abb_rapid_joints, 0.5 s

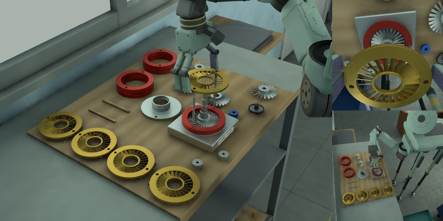R joints 53 106 -64 122 -53 104 -97, 535 75 170, -17 1 -99, -10 -99 0, 117. Torso joints 618. Base. Camera 23 911 780, 48 -65 -59, -81 -59 -1
MoveAbsJ [53.4,105.7,-64.2,121.6,-52.6,104.1,-97.1], vmax, fine, tool0;
g_MoveTo 117.1;
Set_torso [618.5];
Set_base [0.0,0.0,0.0];

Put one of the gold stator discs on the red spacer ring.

MoveAbsJ [53.5,104.8,-65.2,122.6,-53.8,103.4,-97.0], vmax, fine, tool0;
g_MoveTo 105.0;
